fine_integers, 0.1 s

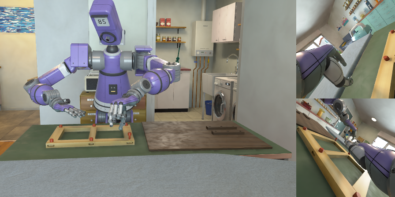R 495 -165 890, 37 31 -88, 67 56 48, 30, tips 55 104 74, 27 143 97, 4 153 102, -17 145 98. L 727 43 957, 44 -15 -89, -67 60 -43, 25, tips 15 -19 124, 15 -75 126, 6 -44 74, -10 -40 66. Base. Camera 1775 82 1243, -98 8 -17, 8 100 1
49504,-16499,88971,12108,25858,6617,2964,5548,10367,7435,2653,14333,9679,411,15331,10196,-1734,14486,9757,72662,4331,95663,-11816,24917,-4733,2539,1537,-1880,12417,1477,-7470,12551,637,-4368,7380,-1021,-4026,6570,0,0,0

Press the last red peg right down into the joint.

49498,-16499,88950,12105,25861,6621,2980,5546,10368,7433,2656,14336,9675,441,15255,10248,-1731,14492,9750,73978,3265,95279,-13341,24828,-5818,2582,1465,-1882,12416,1476,-7371,12516,633,-4382,7375,-1019,-4026,6580,-3,-15,1
